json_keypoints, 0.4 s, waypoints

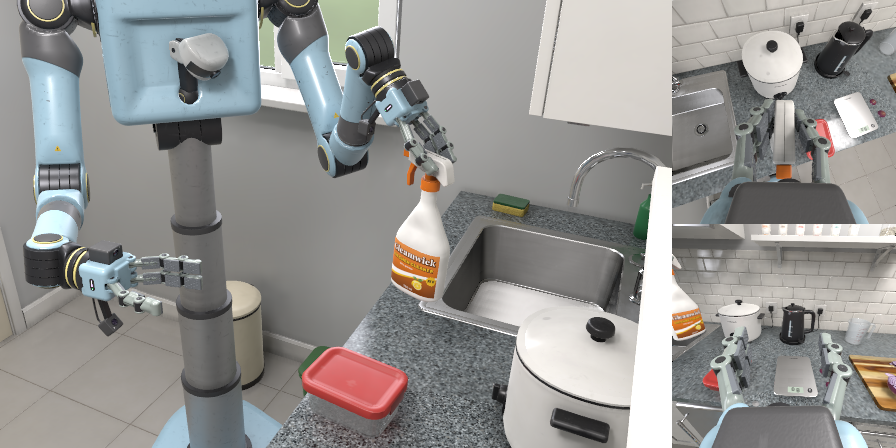R 630 -97 333, 64 77 1, 77 -64 7, 84. L 538 346 433, 64 30 -71, 45 -89 2, 24. Camera 1410 -143 827, -84 30 -46, 33 94 1
{"right": {"points": [553.5, -188.8, 332.5, 590.5, -63.3, 329.5, 670.2, -129.8, 336.7]}, "left": {"points": [461.5, 309.9, 517.5, 548.0, 326.5, 433.0, 528.1, 366.1, 432.1]}}

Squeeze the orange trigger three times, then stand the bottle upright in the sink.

{"right": {"points": [552.2, -188.5, 333.0, 589.5, -63.2, 329.9, 669.1, -129.9, 336.5]}, "left": {"points": [425.5, 379.0, 487.5, 492.7, 431.8, 402.6, 478.5, 445.8, 402.5]}}
